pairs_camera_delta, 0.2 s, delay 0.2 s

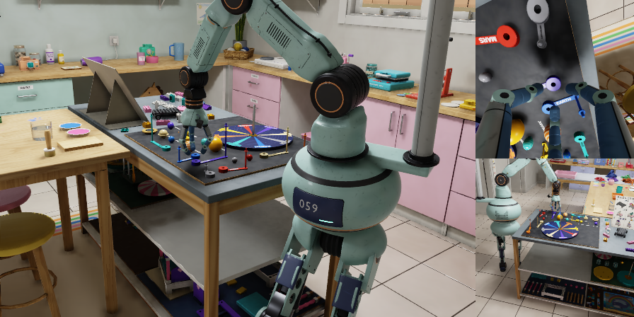R -149 -31 1585, -2 94 33, -97 -9 21, 41, tips 0 -29 146, 25 14 146, -25 14 146. Base. Camera 1331, 2 -94 -34

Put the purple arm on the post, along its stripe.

position x=+2 y=+11 z=+2 grip=+1 thumb thumb_x=+0 thumb_y=+0 thumb_z=-1 index index_x=+0 index_y=+0 index_z=+0 middle middle_x=+0 middle_y=+0 middle_z=+0 | base forward=+0 left=+0 turn_left=+0.0
